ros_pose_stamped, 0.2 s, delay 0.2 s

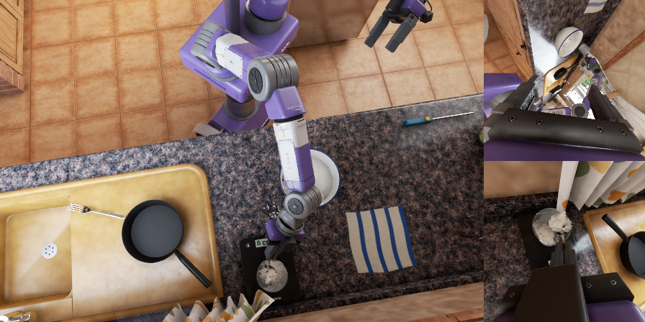R 527 -575 150, 10 -65 -75, -76 -54 36, 5. L 441 76 294, 0 -87 -49, 54 -41 73, 94. Camera 438 -582 1047, -15 19 -97, 81 59 -1
right_pose: {position: {x: 0.5269, y: -0.5752, z: 0.1504}, orientation: {x: 0.857, y: -0.378, z: 0.190, w: 0.294}}
right_gripper: {position: 0.0055}
left_pose: {position: {x: 0.4413, y: 0.0765, z: 0.2936}, orientation: {x: 0.828, y: 0.244, z: -0.144, w: 0.483}}
left_gripper: {position: 0.0938}

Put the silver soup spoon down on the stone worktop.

right_pose: {position: {x: 0.5316, y: -0.5749, z: 0.1465}, orientation: {x: 0.876, y: -0.240, z: 0.034, w: 0.417}}
right_gripper: {position: 0.0000}
left_pose: {position: {x: 0.4416, y: 0.0767, z: 0.2937}, orientation: {x: 0.828, y: 0.244, z: -0.145, w: 0.483}}
